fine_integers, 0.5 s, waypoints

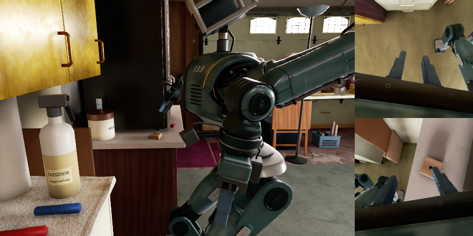R 205 -518 167, 55 29 -78, 32 -94 -12, 70. L 157 461 189, 16 -5 -99, -34 -94 0, 32. Base. Camera 278 844 462, -11 -96 -24, -99 11 -1
20499,-51828,16719,-27506,-3918,-9127,7016,15679,46110,18920,30576,-5400,2628,3241,0,0,0

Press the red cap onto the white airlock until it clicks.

10742,-56704,12795,-24938,-7790,-10027,7016,15712,46106,18927,30640,-5361,2492,3241,-21,-20,-3
